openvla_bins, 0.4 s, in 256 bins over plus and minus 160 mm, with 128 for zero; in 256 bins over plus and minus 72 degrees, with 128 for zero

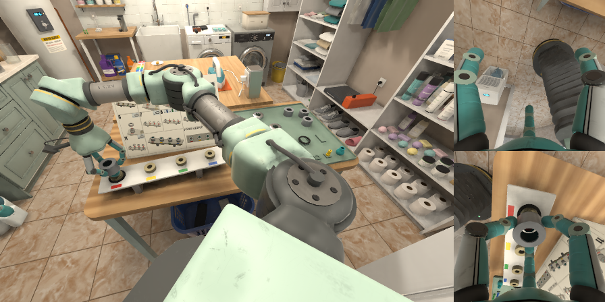R -381 46 571, -1 70 71, 1 -71 70, 45, tips 0 -30 146, 26 15 146, -27 15 146. L -439 157 264, 0 71 71, 51 -61 61, 142, tips 0 82 147, 71 -41 147, -71 -41 147. Base. Head -59 45. Camera 561, 0 -71 -71

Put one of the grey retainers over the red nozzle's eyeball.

128 137 138 128 128 128 53 128 128 128 128 128 128 128 128 128 128 128 128 128 128 128 255 128 128 128 128 128 128 128 128 128 128 128 128 128 128
